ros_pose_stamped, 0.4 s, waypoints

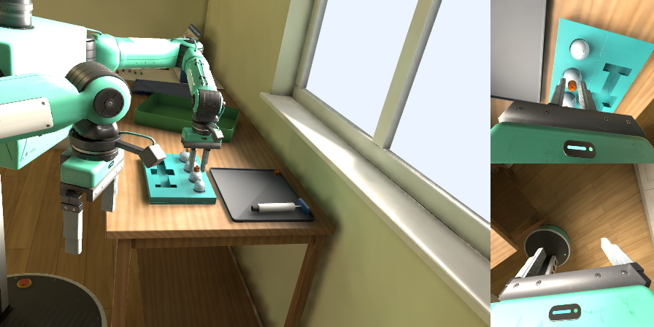R 421 -396 242, 0 0 -100, 0 -100 0, 110. L 474 224 69, -1 0 -100, -90 -44 1, 26. Base. Camera 652 -928 633, -3 91 -41, 98 11 18
right_pose: {position: {x: 0.4214, y: -0.3962, z: 0.2419}, orientation: {x: -1.000, y: 0.000, z: 0.001, w: 0.001}}
right_gripper: {position: 0.1100}
left_pose: {position: {x: 0.4735, y: 0.2238, z: 0.0694}, orientation: {x: 0.848, y: -0.530, z: -0.003, w: 0.001}}
left_gripper: {position: 0.0256}
base: {forward: 0.0000, left: 0.0000, turn_left: 0.000}

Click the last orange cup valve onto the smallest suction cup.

right_pose: {position: {x: 0.4213, y: -0.3961, z: 0.2417}, orientation: {x: -1.000, y: 0.000, z: 0.001, w: 0.001}}
left_pose: {position: {x: 0.4815, y: 0.2305, z: 0.0979}, orientation: {x: 0.850, y: -0.527, z: -0.004, w: 0.001}}
left_gripper: {position: 0.0226}
